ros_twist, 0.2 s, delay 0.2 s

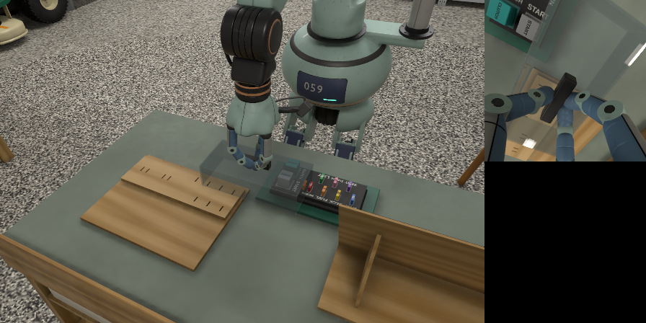R 523 -5 899, 0 0 -100, 100 -2 0, 7, tips 0 -22 146, 5 3 146, -6 3 145. Base. Camera 1005 218 1354, -68 -35 -65, -43 90 -4

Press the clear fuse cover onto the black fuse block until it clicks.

twist: {linear: {x: -0.150, y: 0.172, z: -0.003}, angular: {x: 0.00, y: 0.00, z: 0.00}}
gripper: {position: 0.007}
thumb: {thumb_x: 0.000, thumb_y: 0.000, thumb_z: 0.000}
index: {index_x: 0.000, index_y: 0.000, index_z: 0.000}
middle: {middle_x: 0.000, middle_y: 0.000, middle_z: 0.000}
cmd_vel: {linear: {x: 0.000, y: 0.000}, angular: {z: 0.00}}
